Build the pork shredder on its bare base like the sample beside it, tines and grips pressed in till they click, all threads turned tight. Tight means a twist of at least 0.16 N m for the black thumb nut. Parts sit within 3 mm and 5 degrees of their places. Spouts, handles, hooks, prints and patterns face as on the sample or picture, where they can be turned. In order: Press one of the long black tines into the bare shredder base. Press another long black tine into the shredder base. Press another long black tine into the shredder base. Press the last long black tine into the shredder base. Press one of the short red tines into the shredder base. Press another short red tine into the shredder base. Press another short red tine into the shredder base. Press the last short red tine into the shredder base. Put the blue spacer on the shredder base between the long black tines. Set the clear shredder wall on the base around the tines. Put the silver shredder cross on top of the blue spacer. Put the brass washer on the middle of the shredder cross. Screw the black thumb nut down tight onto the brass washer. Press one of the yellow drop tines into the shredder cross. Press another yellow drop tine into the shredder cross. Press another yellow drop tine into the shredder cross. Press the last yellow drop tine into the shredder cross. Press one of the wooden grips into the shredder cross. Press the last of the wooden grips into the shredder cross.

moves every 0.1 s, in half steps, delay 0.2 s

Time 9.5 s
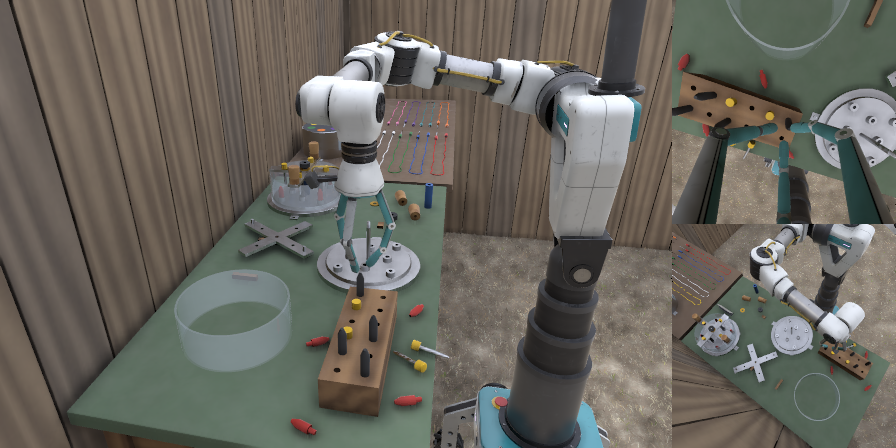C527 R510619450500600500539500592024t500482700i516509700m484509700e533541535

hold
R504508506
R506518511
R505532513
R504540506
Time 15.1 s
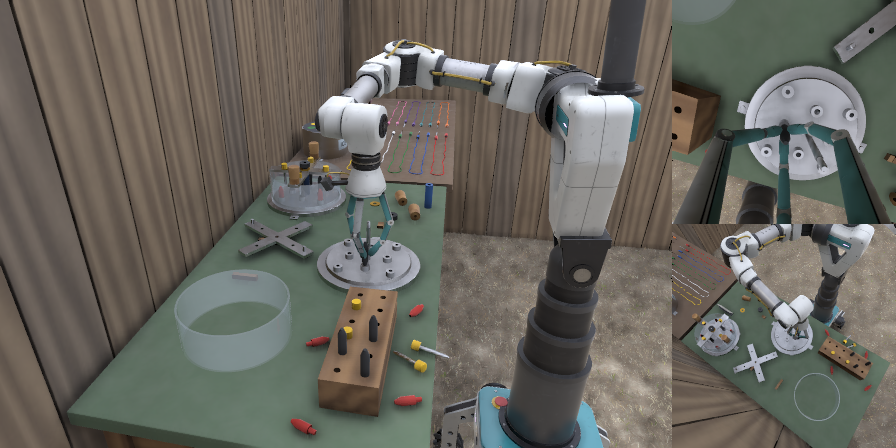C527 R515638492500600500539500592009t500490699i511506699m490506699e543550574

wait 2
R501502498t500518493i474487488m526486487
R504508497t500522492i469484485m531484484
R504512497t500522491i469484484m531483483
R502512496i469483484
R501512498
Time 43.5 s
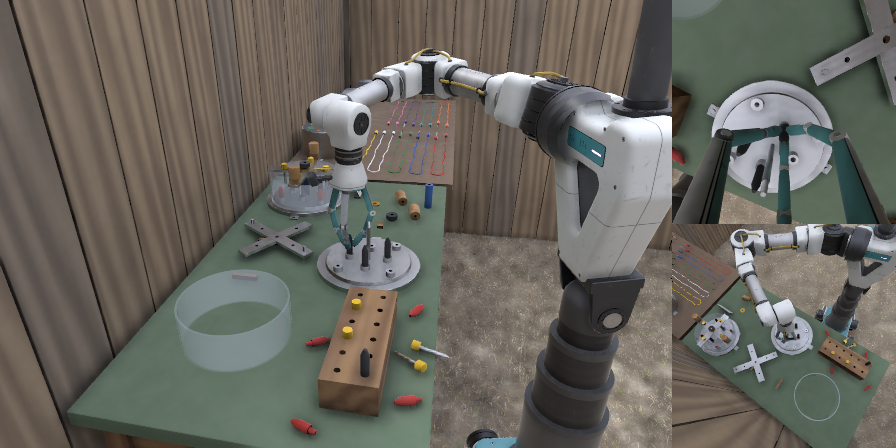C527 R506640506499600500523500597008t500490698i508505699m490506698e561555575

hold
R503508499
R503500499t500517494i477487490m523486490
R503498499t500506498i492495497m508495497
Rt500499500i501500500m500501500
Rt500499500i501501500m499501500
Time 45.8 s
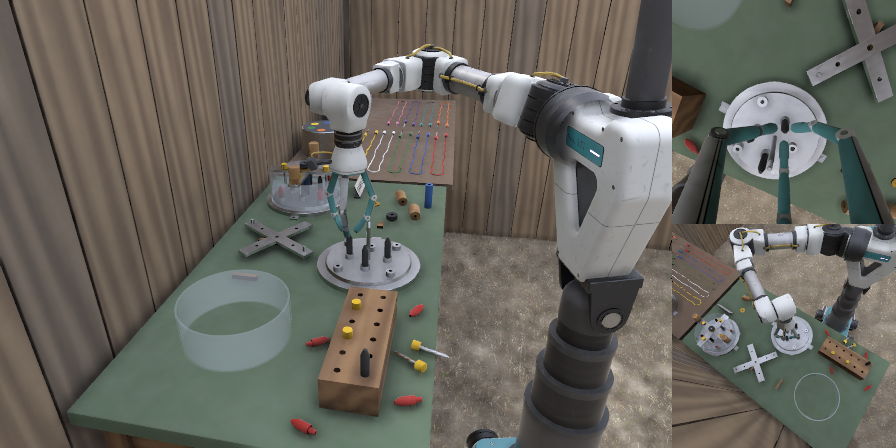C527 R506628505500600500523500597023t500482699i516509699m485509699e561553575

R507470386
R506486373
R508492369
R509494367
R509496367
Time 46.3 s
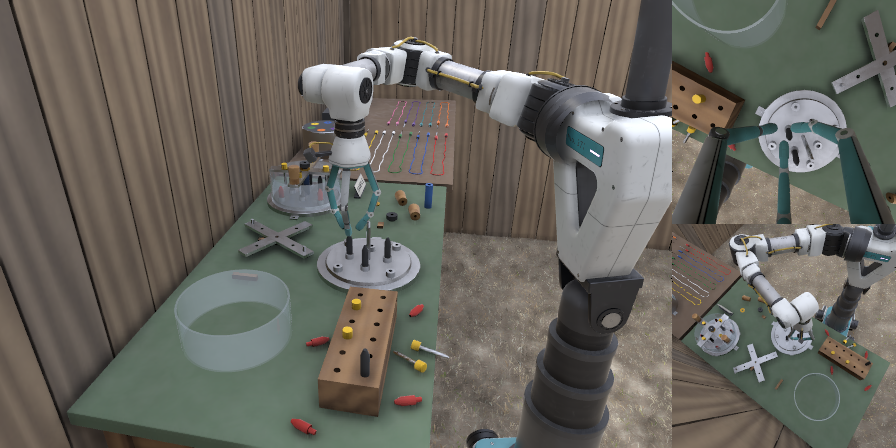C527 R507619481500600501523499597023t500482699i516509699m485509699e543546561

R509494367
R509494367
R509494367
R509496367
R509496367
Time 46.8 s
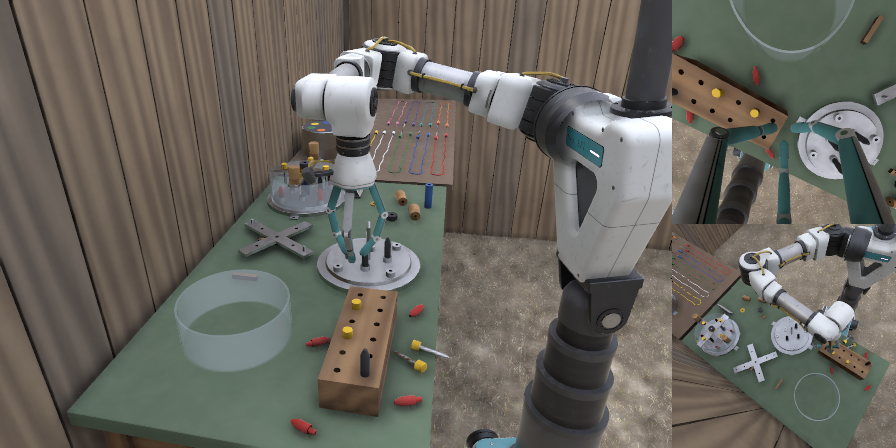C527 R508618455500600501523499597023t500482699i516509699m485509699e527544543

R508494369e463456386
R508494369e470454385
R508492369e475464383
R509496367e476492381
R507496371e483498384
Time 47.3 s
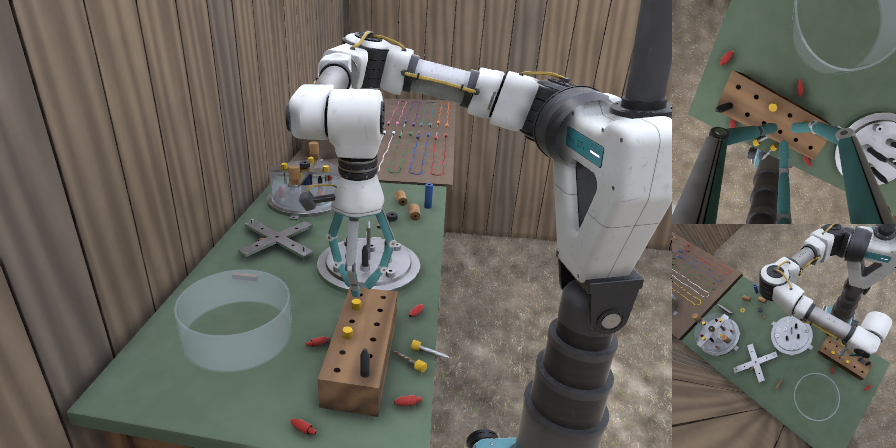C527 R509617426500600501523499597023t500482699i516509699m485509699e516538516

R507498386e488500397
R508502407
R505512438497500501500
R503522464
R501520487
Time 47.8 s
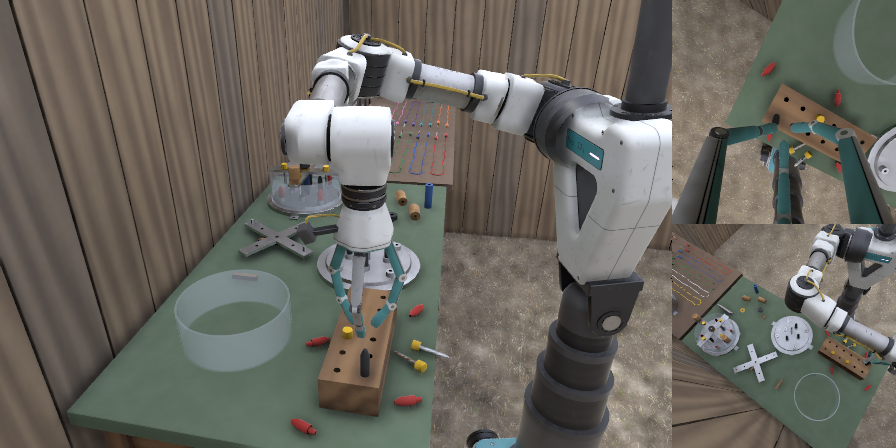C527 R510617401500600501523499597023t500482699i516509699m485509699e513537491

hold
hold
hold
hold
R504514497
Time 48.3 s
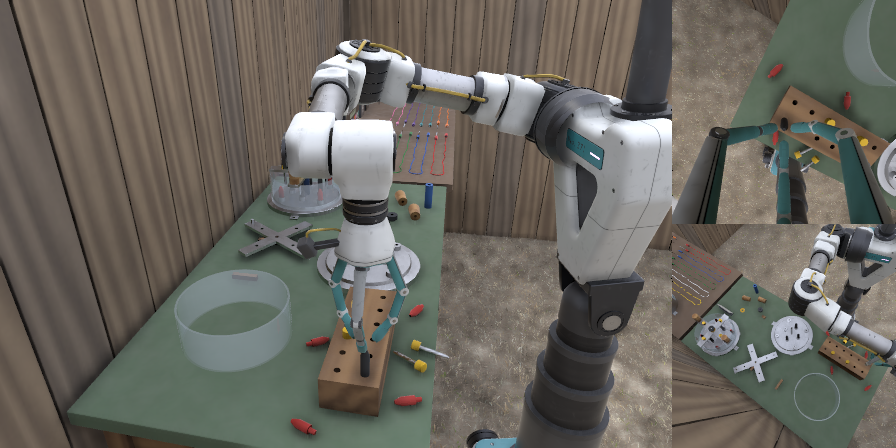C527 R510620398500600500523500597023t500482699i516509699m485509699e512539487

R504532497
R504546497
R501548498
R502542496
R504532497
R501518498
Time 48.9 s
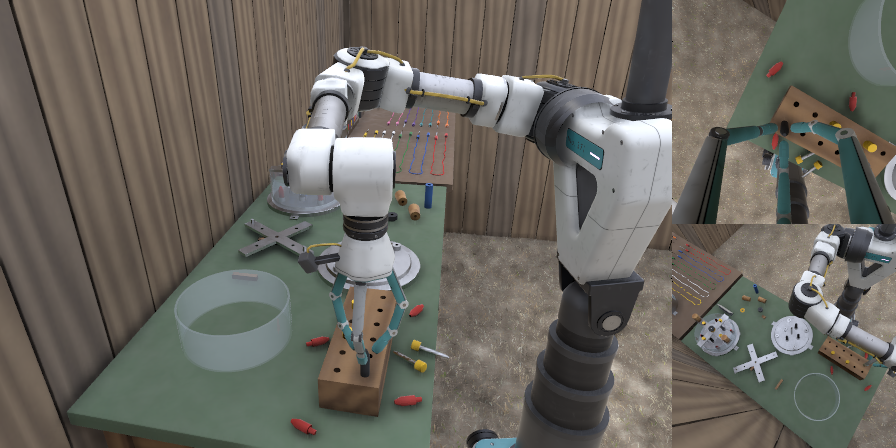C527 R510627398500600500523500597023t500482699i516509699m485509699e512542487

hold
hold
Rt500503500i498499500m502499500
Rt500505500i496498500m503498500
Rt500505500m503498500
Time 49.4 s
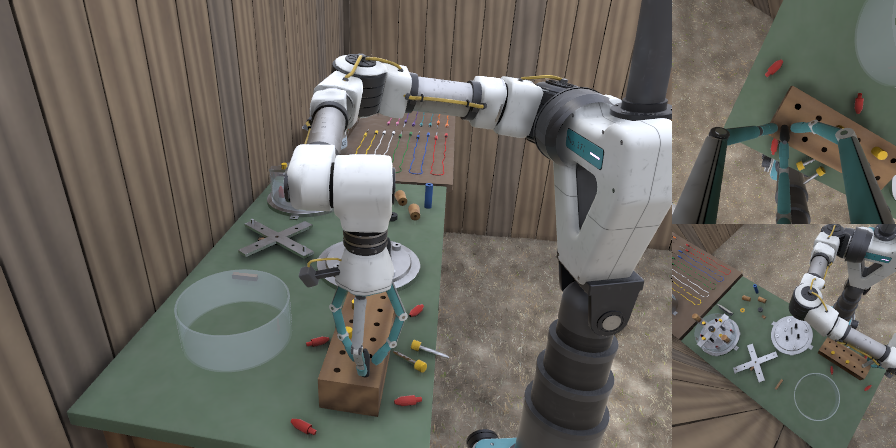C527 R510632398500600500523500597023t500482699i516509699m485509699e511545486

Rt500505500i496498500m503498500
Rt500505500i497498500m503498500
Rt500505500i496497500m504498500
Rt500503499i496497499m504498499
Rt500508497i490494496m510494496
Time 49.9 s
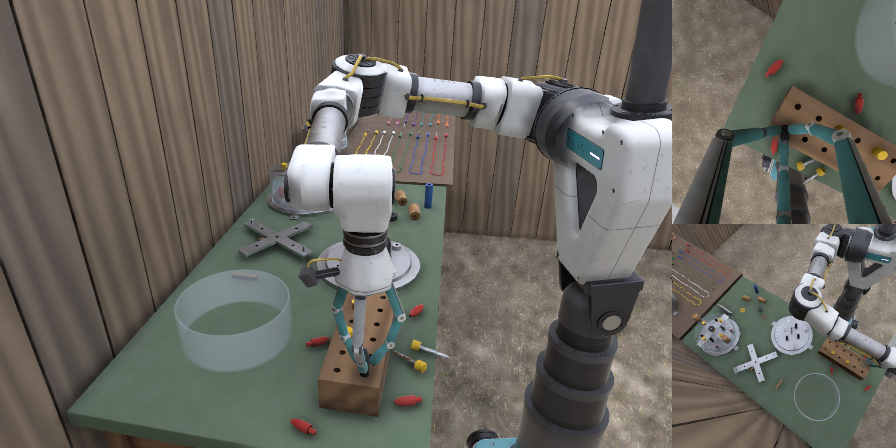C527 R510632398500600500523500597012t500490700i511507700m488507700e511545486

Rt500513494i484490492m516490492
Ri483490492m517490492
hold
R504498497m516491493
hold
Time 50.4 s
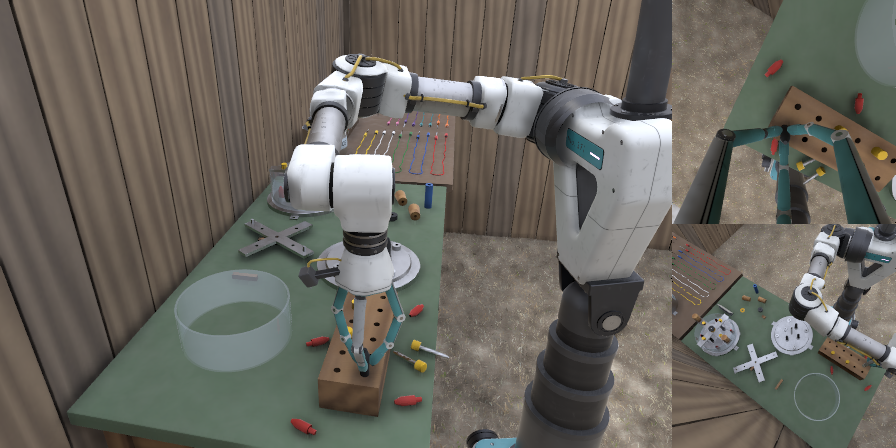C527 R510632398500600500523500597010t500491699i510506699m489506699e511545486

hold
R503482499
R502464501
R504452515500502500500
R505452536500504500500
R507460570500508500500
R510470597500512500500
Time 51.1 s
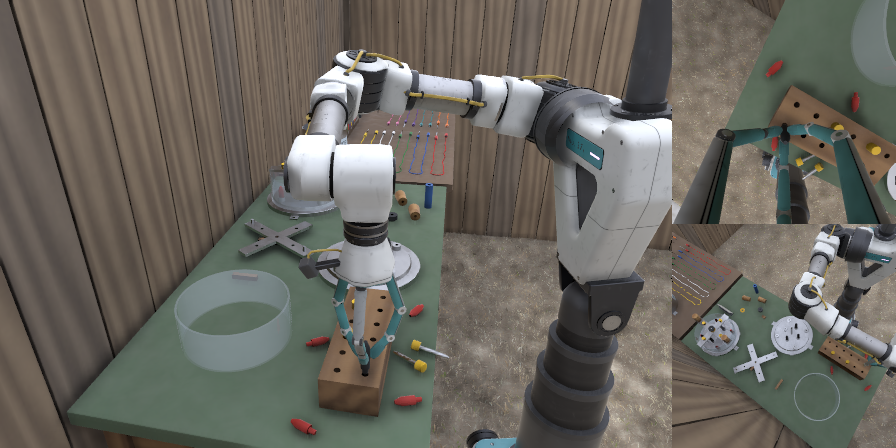C527 R510627399500600500523500597010t500491699i510506699m489506699e512543487

R511476618503516499500
R512478627503518499500e521484625
R513478629503518499500e531484627
R513476629500518500500e541488629
R513476629500516500500e549494631
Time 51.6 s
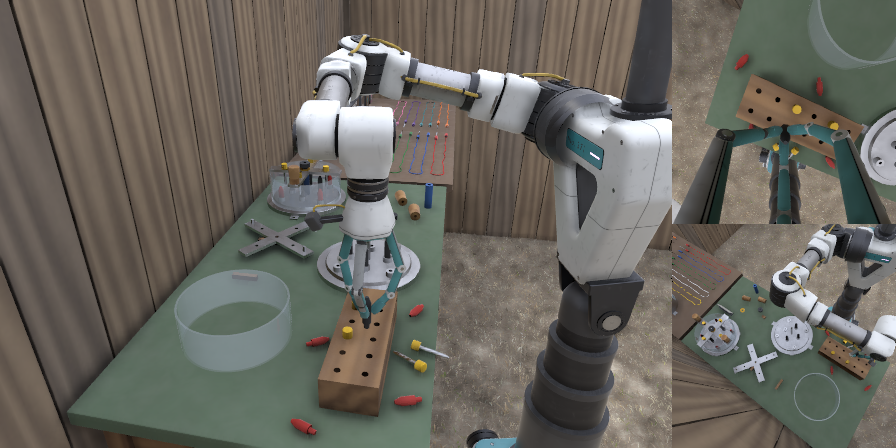C527 R512620420500600500532501595010t500491699i510506699m489506699e514538508

R513478629501516498500e556500630
R513476629503516499500
R513476629503518499500
R513478629503518499500
R511478629500518500500
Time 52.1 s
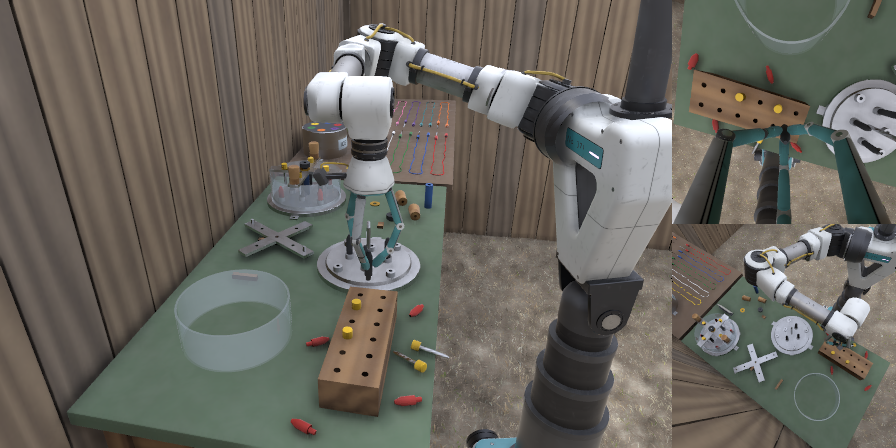C527 R514615452500600499545501589010t500491699i510506699m489506699e529537542

R513478629500516500500
R513476629502516501500e606520604
R514476630503516499500e609522593
R513478629503518499500e612526583
R513484628501518498500e616536578
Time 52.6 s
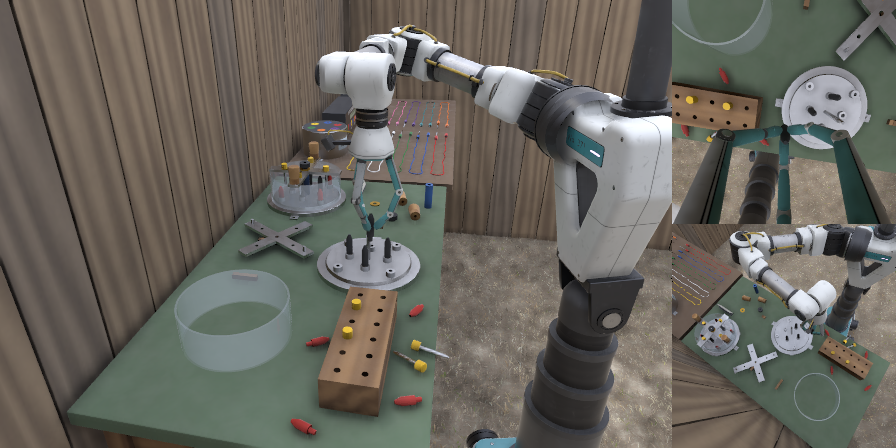C527 R517611481499600499556501583010t500491699i510506699m489506699e551541566

R512496625503518499500
R511524609502514501500
R508554587502512501500t500510497i482492493m518492493
R507584556
R504596529
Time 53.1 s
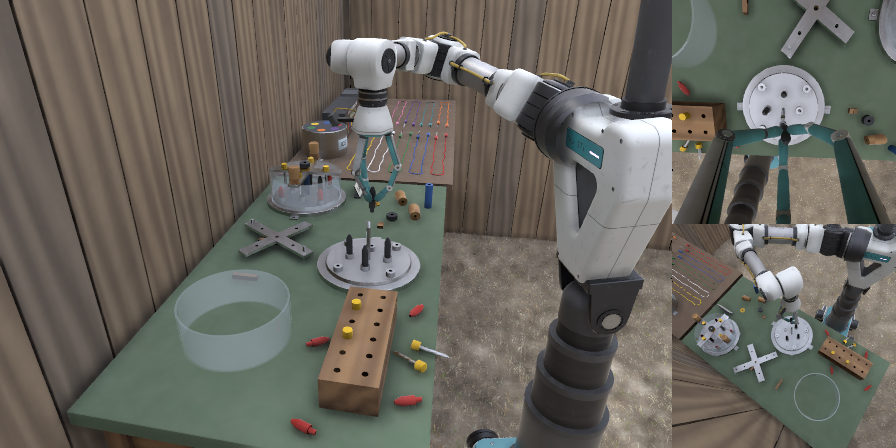C527 R519610506500600499566501575009t500491698i510506699m489505699e570548578

R502584510
R502560501m519494493
R501532498
hold
R502502496
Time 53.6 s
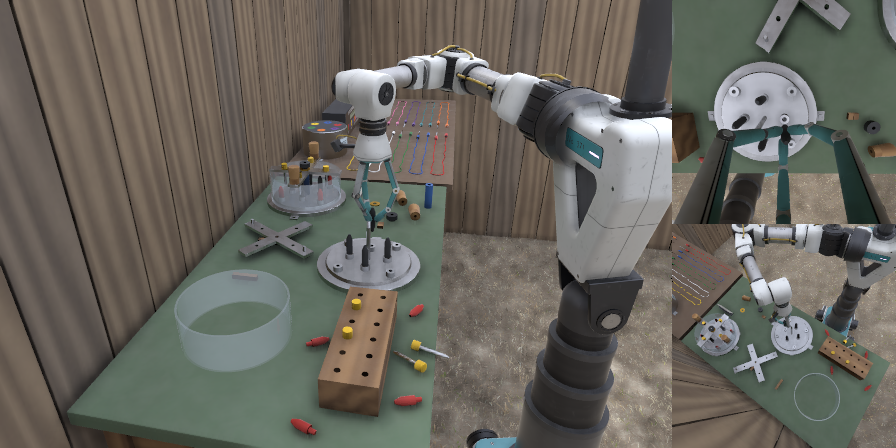C527 R520628514500600499568501573009t500491699i510507699m489505699e577555582

hold
hold
R502506496
R501516498
R501526498
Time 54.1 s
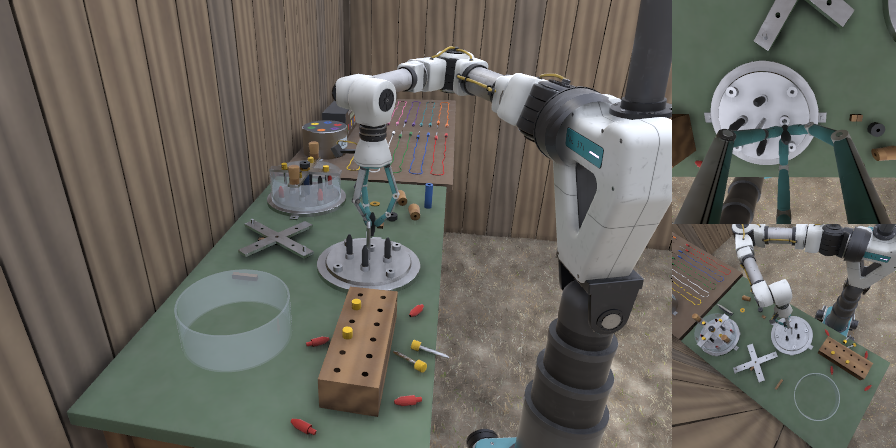C527 R520630514500600499568501573009t500492698i510507699m489506699e577556582

R501526498
R501522498
R502514496t500509497i482491492m519495493
R501510498
R501510498
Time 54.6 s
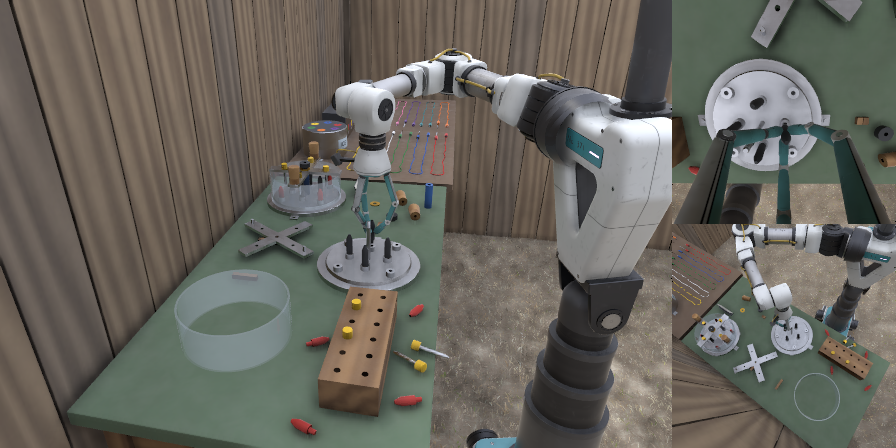C527 R520635514500600499568501573009t500492698i510507699m489506699e577557582

R501508498
R502508496i481493492m519493492
hold
hold
R503498499
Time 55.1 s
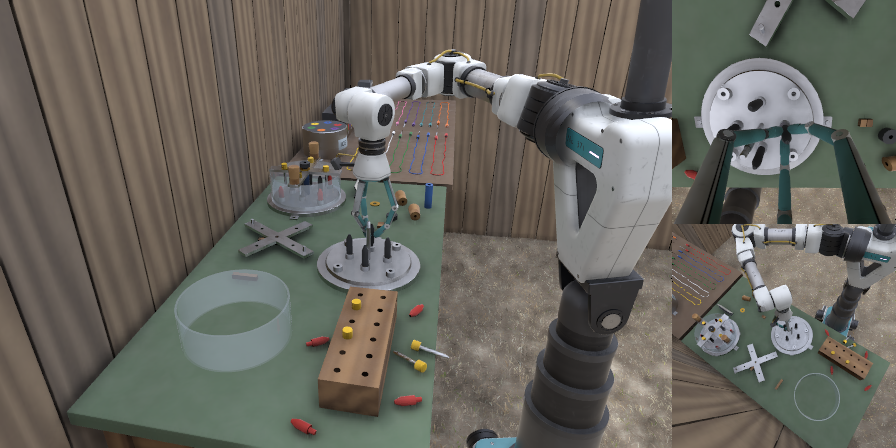C527 R519638514500600500568501573009t500492698i511506699m490507699e576557582

R503498499
Rt500508497i480494492m518493493
Rt500511496i475491489m521491491
R502502496t500518493i467486484m529486486
R504508497500502500500i466486483m531485484
R503512499
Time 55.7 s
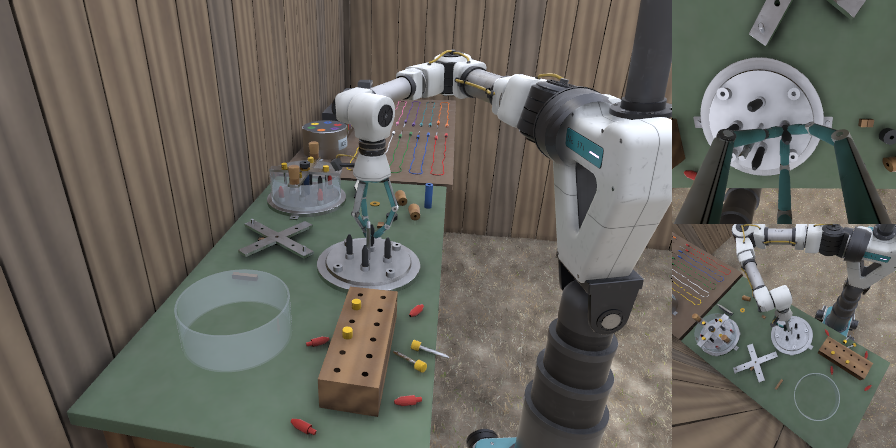C527 R519638514499600499568501573009t500493698i511507699m490507699e577557582

R503512499
R503512499t500518493e504496502
R503516499i467487484m531486485
R502518501
R502522501
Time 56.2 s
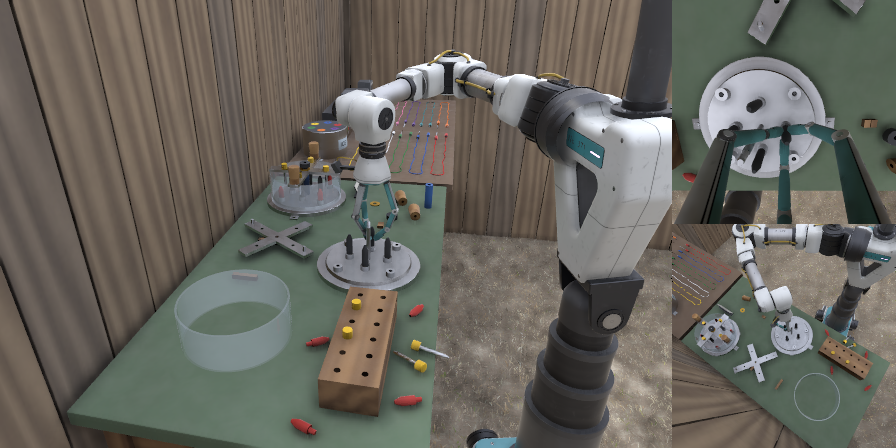C527 R519639514499600499568501573008t500493698i510507698m490507698e576557582

Rt500521491i471483486m528483486
hold
hold
R503508499
R504498497t500515494i478487491m522487491
R502498496t500505498i492496498m508496498
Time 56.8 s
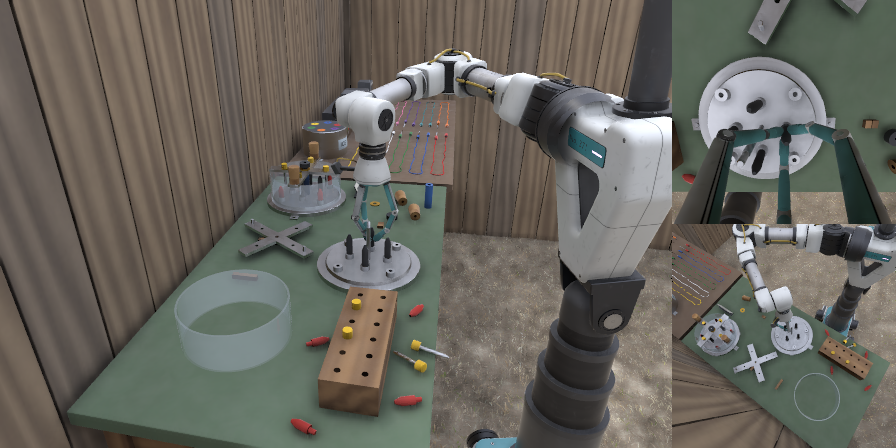C527 R519640513499600499568501573008t500493698i511506698m490506698e576557582

Rt500499500i500501500m500501500
Ri501501500m499501500
Rt500499500i501501500m499501500
Rt500498500i501501500m499501500
R503498499t500497500i502501500m498501500
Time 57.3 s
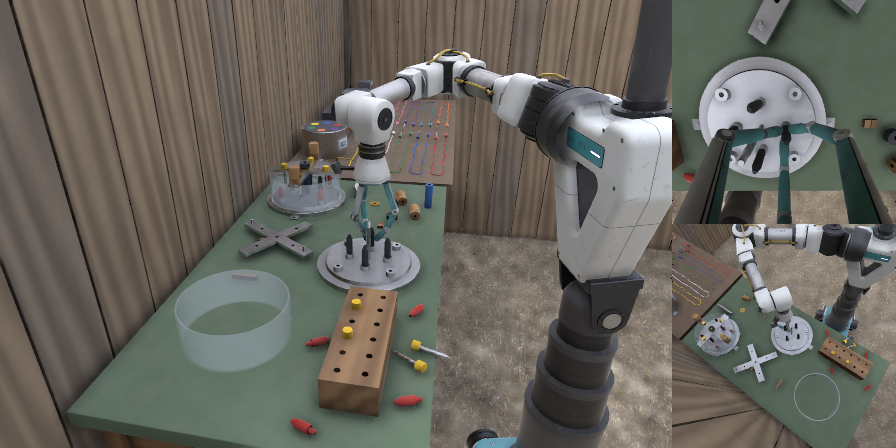C527 R519640513500600499569501573012t500491698i513507699m488507698e576557582

hold
Rt500496500
Rt500495501m499500500
hold
Rt500497501i501500501m498500501
hold
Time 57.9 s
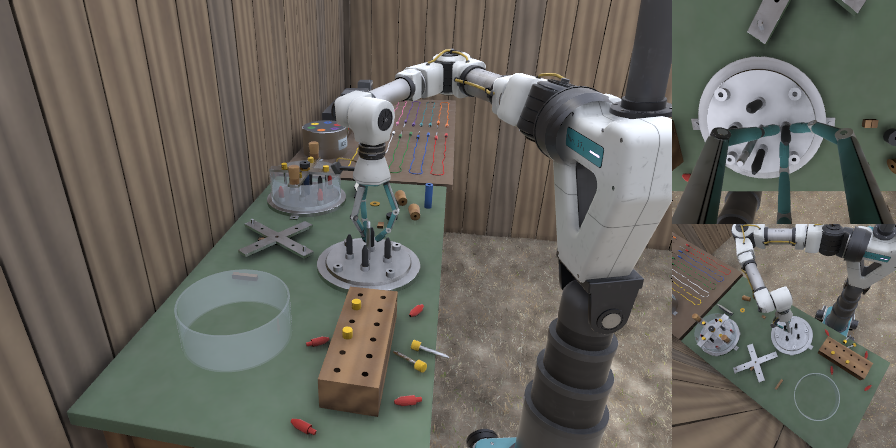C527 R519640514500600499568501573020t500484699i515509699m486509699e576557582

hold
R502482496t500499500i500501500m499501500
R502462496
R502430496
R502406496500498500500
R498390486501494498500
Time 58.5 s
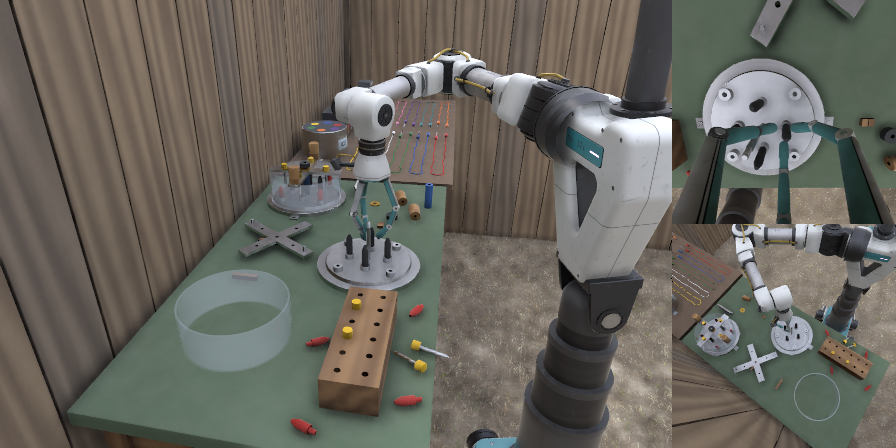C527 R519634513500600499568501573025t500481699i516510700m483509699e576556582

R496388471500488496500
R488408446496480494500e451462477
R480436425493472490500e432460466
R475468407492464489500
R473492397490460489500
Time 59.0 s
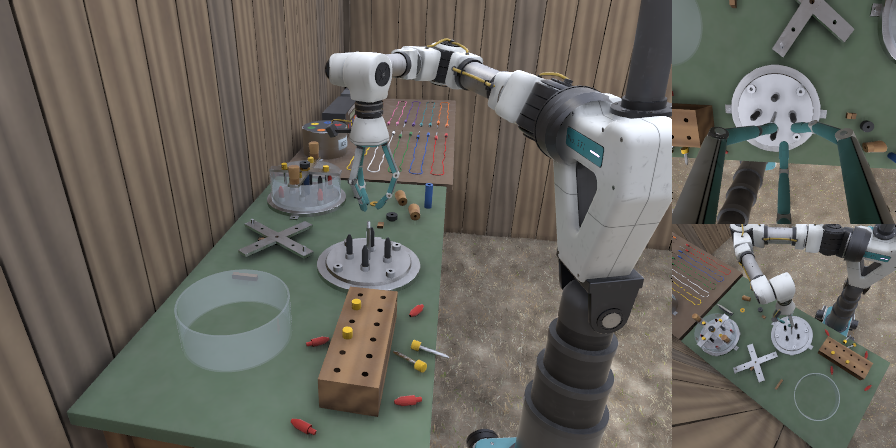C527 R518615508502600498562500578025t500481699i516510700m483509699e572551580

R470506393487458490500
R473512392487458490500
R473516392486458491500
R472516394486458491500e420502434
R472516394484460492500e426504432
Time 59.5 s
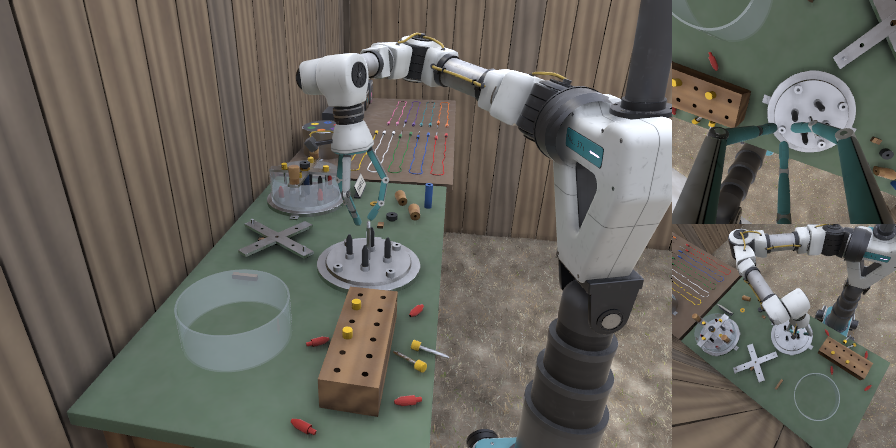C527 R511614483513599492533504594025t500481699i516510700m483509699e547545565

R472516394484460492500
R473518392481460493500
R470516393481460493500
R470516393480460495500
R473514392480460495500
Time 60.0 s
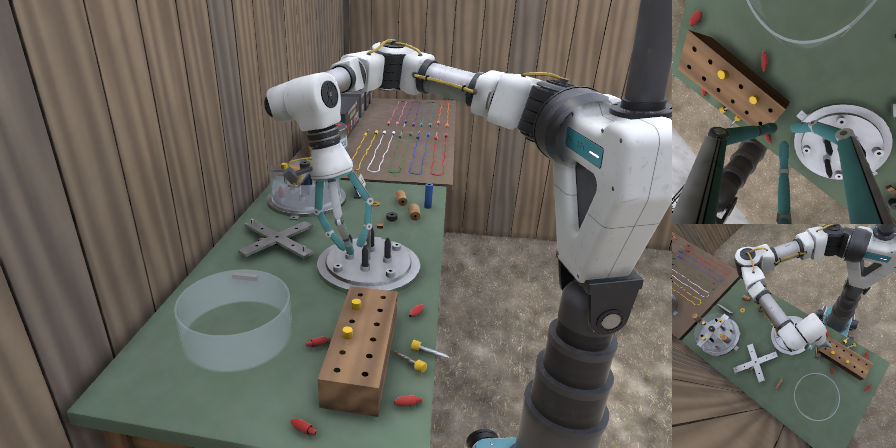C527 R505618459523596485503515599025t500481699i516510700m483509699e530548548

R473516392480460495500
R473516392479462497500e452530414
R472518394478462496500e455532411
R472516394477462498500
R474518395477462498500
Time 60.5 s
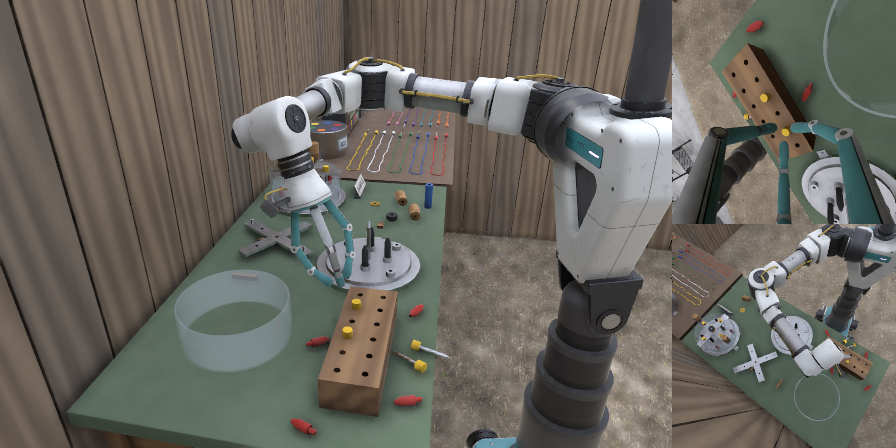C527 R499621438532593480477528593025t500481699i516510700m483509699e520553532

R472516394477462498500
R473516392475464497500
R473516392474464499500
R473518392473464501500
R474518395473464501500
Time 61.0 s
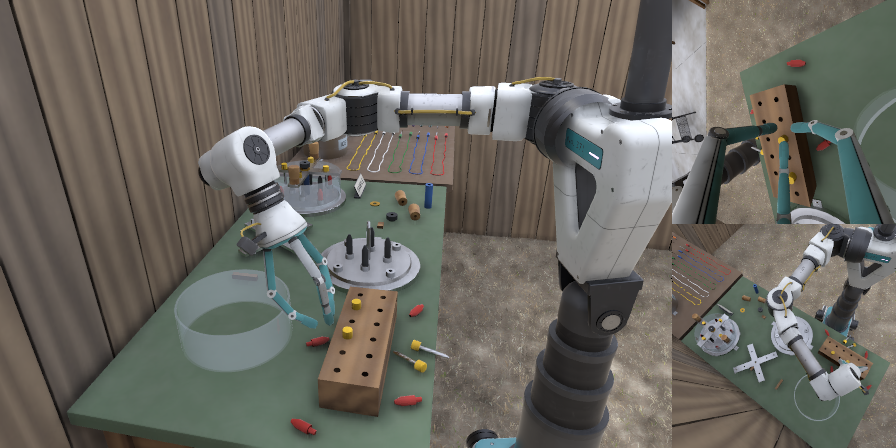C527 R493625415541588474453544576025t500481699i516510700m483509699e512561511

R474524395471466500500
R474532400473468501500
R479552417478476501500
R486566440484482501500
R494566466490490502500
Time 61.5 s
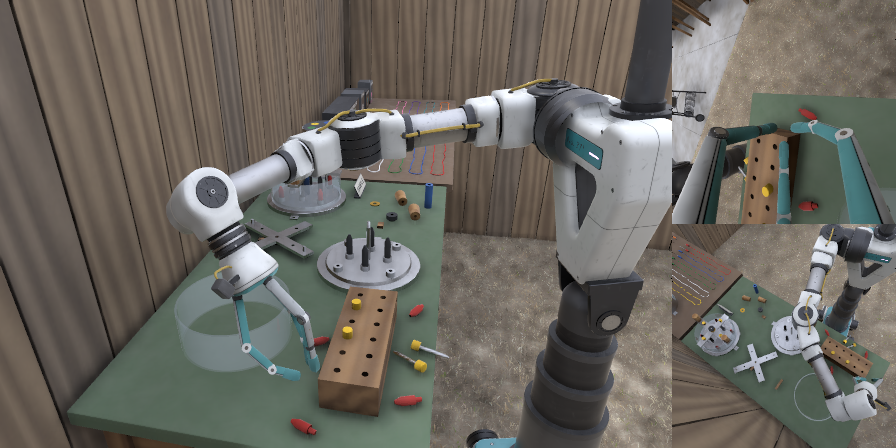C527 R486632390550581469435559549025t500481699i516510700m483509699e511572479

R498552486
R500530496
hold
R503502499
hold
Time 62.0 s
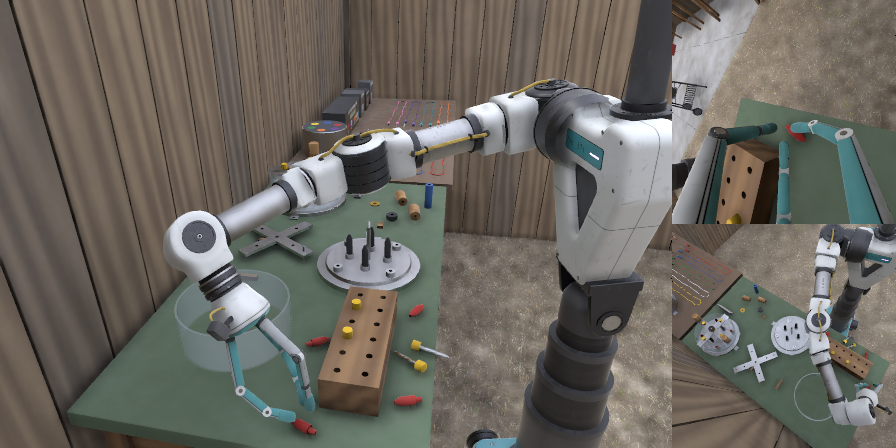C527 R485642386551580467433560543025t500481699i516510700m483509699e513578472

hold
hold
R503510499
R503524499500498500500
R504534500
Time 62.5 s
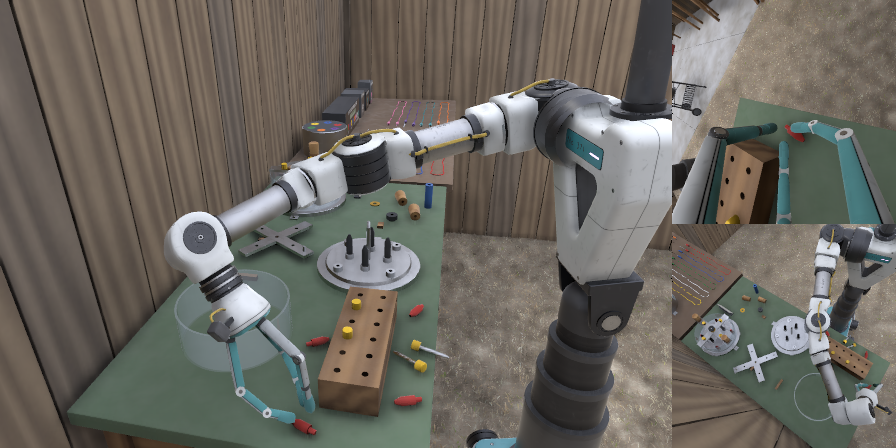C527 R485642386551580467433560543025t500481699i516510700m483509699e513578472

R504532497
R503528499
R504522497t500502500i498498500m502499500
R503516499t500504500i496497500m504498500
R503510499t500504500i496497500m504498500
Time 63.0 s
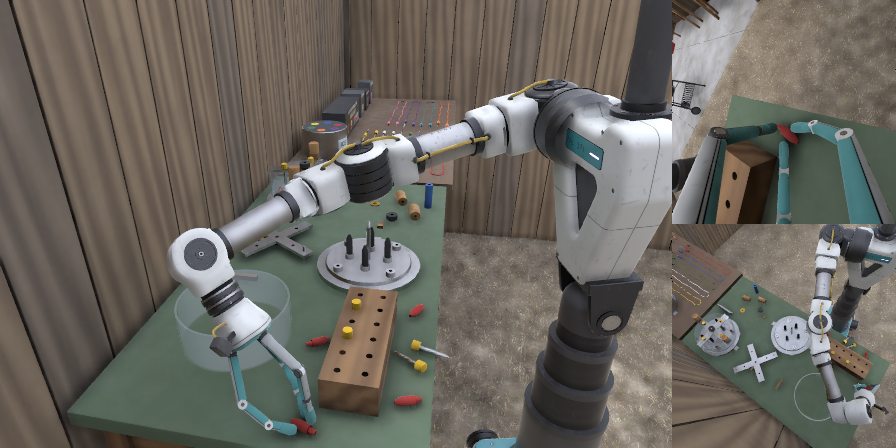C527 R485649386551580468433560542025t500481699i516510700m483509699e514581470

Rt500504500i497498500m504498500
Rt500502499i495498498m504498498
Rt500504498i493497497m506497497
Rm506498498
Ri494498498
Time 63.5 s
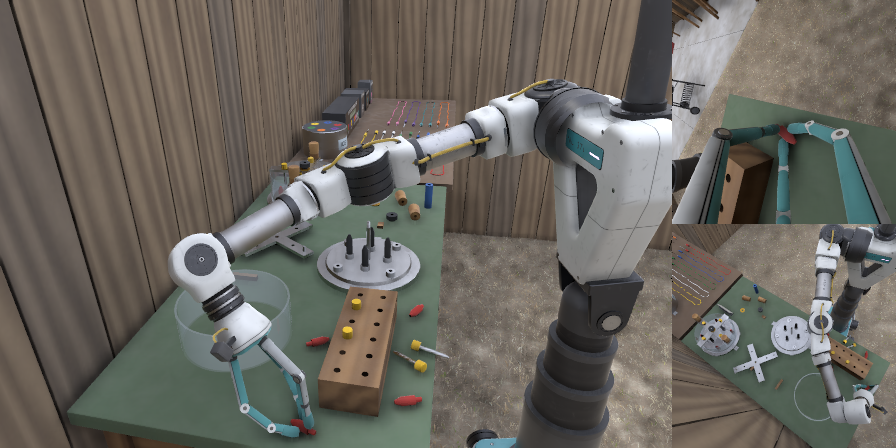C527 R485651386551580468433560542015t500486699i512506699m487506699e514582469

R504496500
R504484500
R504464500
R504434500502500501500t500501500m506498498
R505408503503500504500i494498498m507498498
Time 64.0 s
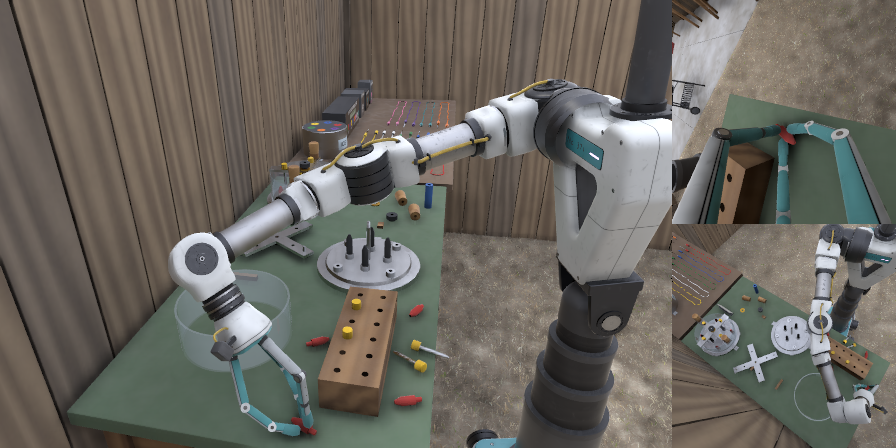C527 R485650386551580468433560543013t500488698i512505699m487506699e514582470

R513396515509500509500
R519396531515500516500m507499498e482418558
R529414547520502523500
R536434556525502527500i493499498
R538458560528504531500
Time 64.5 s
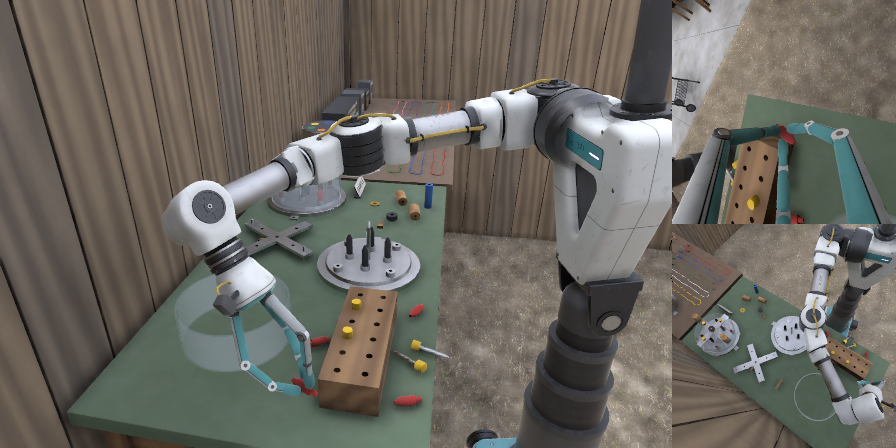C527 R487629391544586474428551547013t500488698i512505699m488506699e510567481

R538474562530504531500
R538484562529504533500
R539490564529502533500
R539492562529502533500
R539494562529504533500
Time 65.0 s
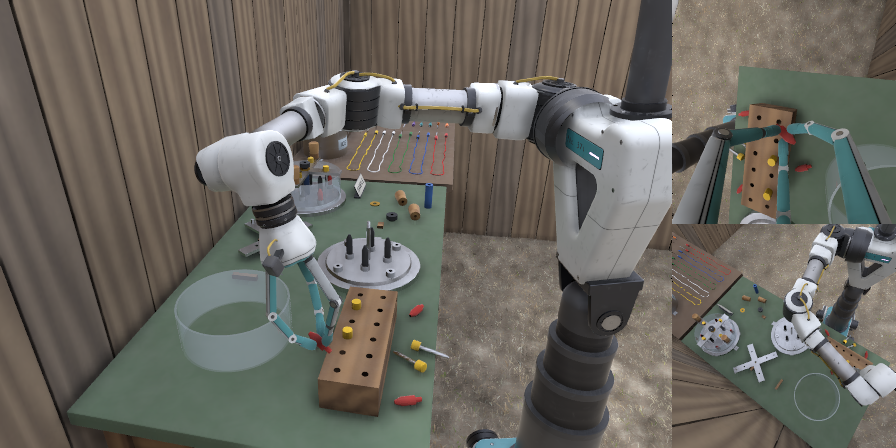C527 R493624404523597491421524557013t500488698i512505699m488506699e510553493

R538494562528504535500
R538494562528504535500
R538494562528504535500m507499498
R539496562528504535500
R539496562526504534500
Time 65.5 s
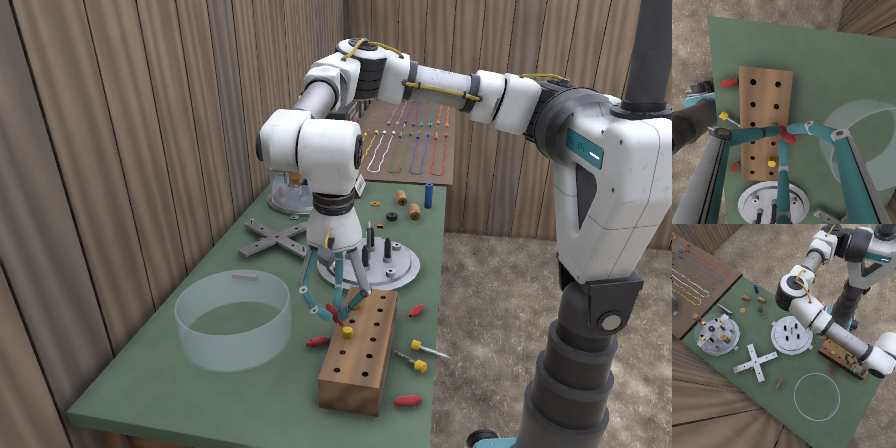C527 R500623421494599513421487560013t500488698i512505699m488506699e513537499

R539498562525504536500e517446483
R538498562525504536500e517448473
R538498562527504537500m508499498
R538498562525502536500i492499498
R538500562525502536500
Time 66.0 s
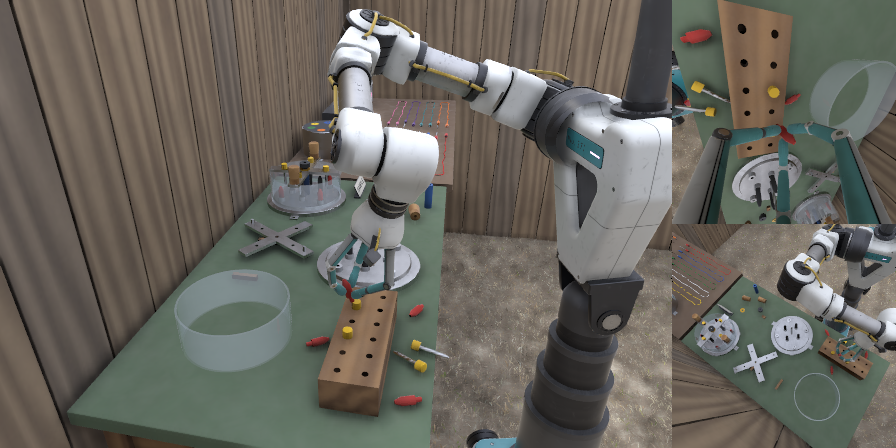C527 R506623435471591530430458558013t500488698i512505699m488506699e516527497

R534502555521502532500
R529506547518502528500t500500501
R519514531513502519500
R513522519508502511500
R506520507505502504500
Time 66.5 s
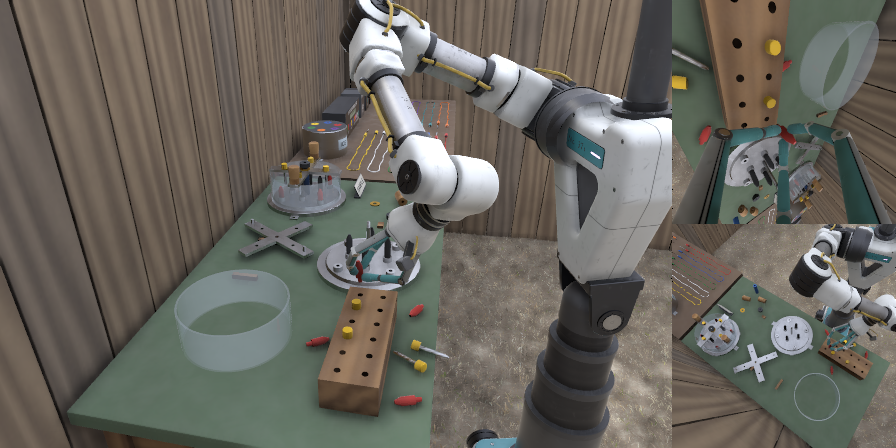C527 R511622449451575544444434550013t500488699i512506699m488506699e519521487

R504510502
hold
Ri492499498
hold
R501500498t500500499
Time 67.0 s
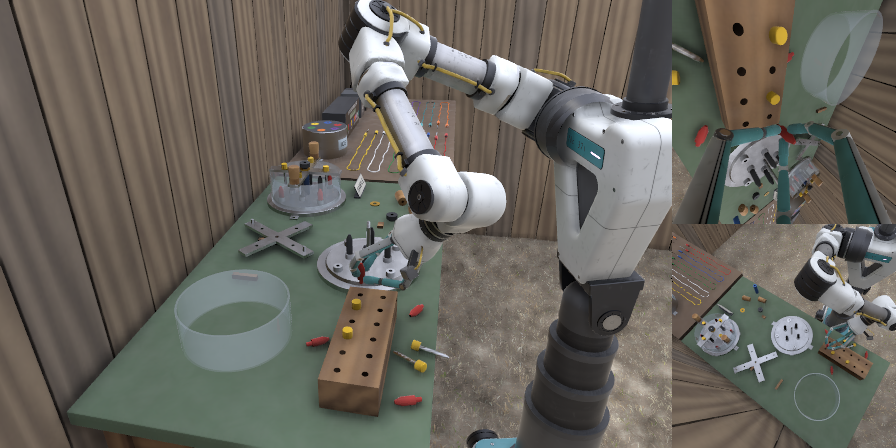C527 R512625451449572547447431548013t500488699i512506699m488506699e518522483

R501510498502500501500
R501522498503500504500m508499498
R504530497t500502499i494497497m505498498
R502530496503500504500i494497498
R503524499501500503500
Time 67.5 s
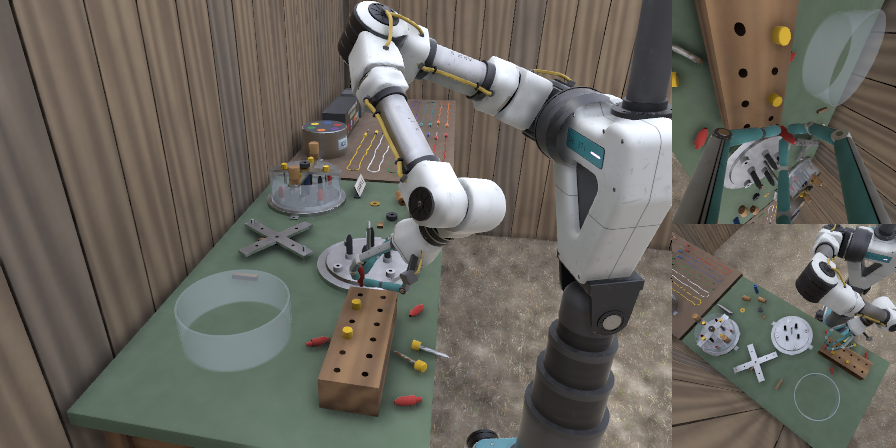C527 R512629451448571548448429548013t500488698i512506699m488506699e517525480

R501516498t500501500i494499498
R503512499m506499498
R503510499
hold
R501502498
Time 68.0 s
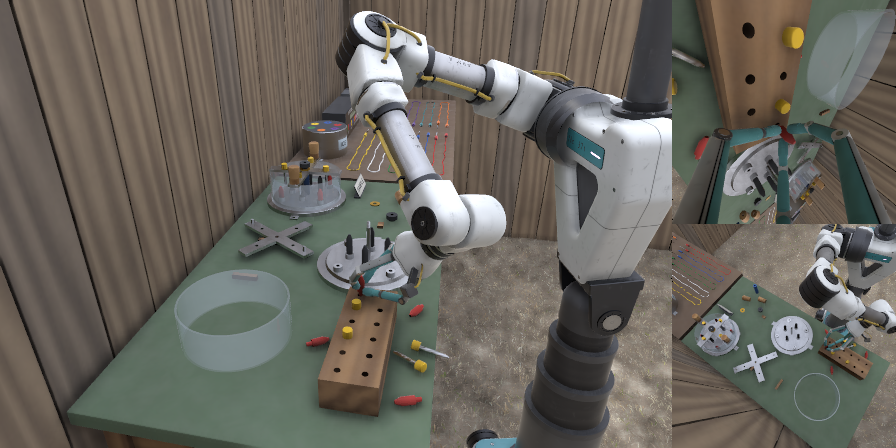C527 R512633451447570548448429547013t500488698i512505699m488506699e517528478

hold
hold
R504502497
R504506497i495499499m505499499
R502504496i498500500m502500500
R501498498t500499500i501500500m499500500
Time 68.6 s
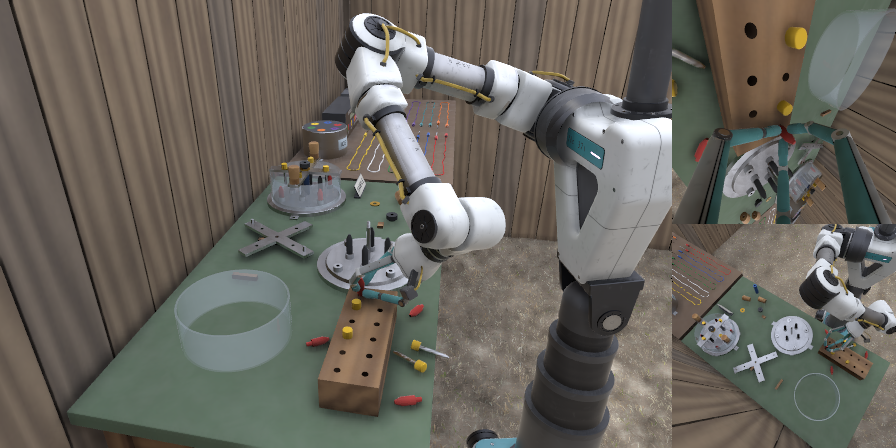C527 R512634451447570548448429547013t500488698i512505699m488506699e516529477

hold
hold
hold
R501496498497500496500
R500494500493500492500
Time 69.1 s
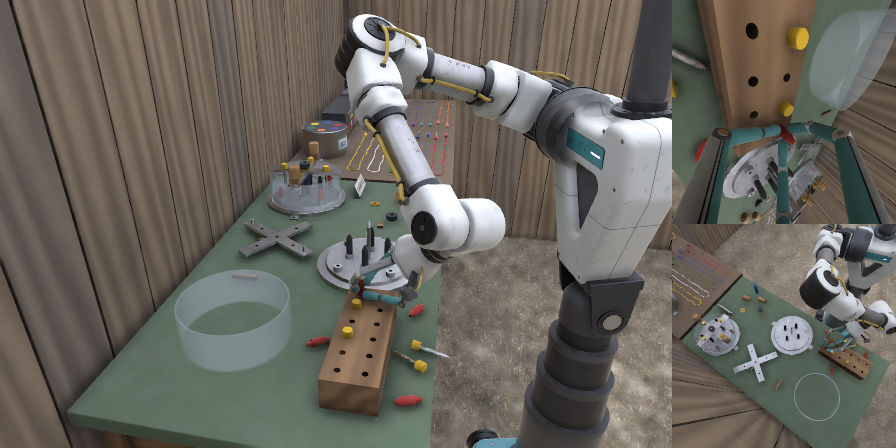C527 R512634451447570548448429547015t500487698i513505699m486506699e516529477

R499492502487500485500
R497490505481500480500t500498500i502502500m498502500
R495490506477500474500t500497500
R493490506474500470500t500497500i503502500m498502500
R493492506472500469500t500496501i502502500m499502500
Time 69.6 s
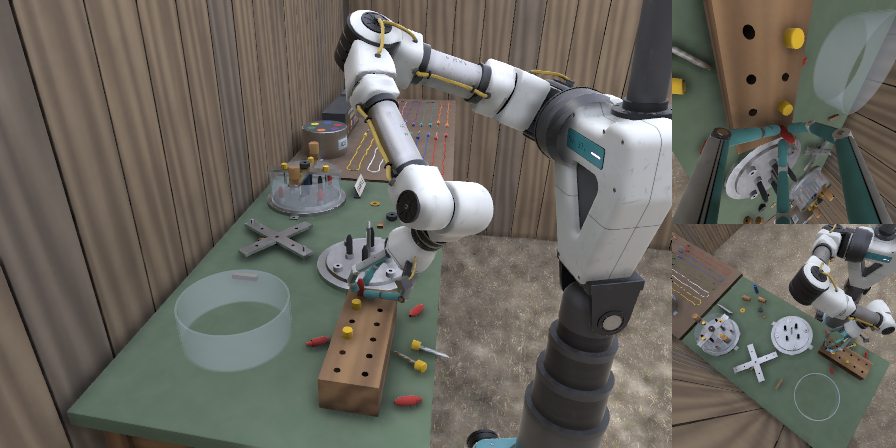C527 R512633451454579541442438553018t500486698i514506699m485507699e516527486

R493492506472500469500i502502500m499502500
R493492506472500469500t500497501
R493494506472500469500m499501501
R493496506472500469500i500501500
R493498506472500469500e525538598
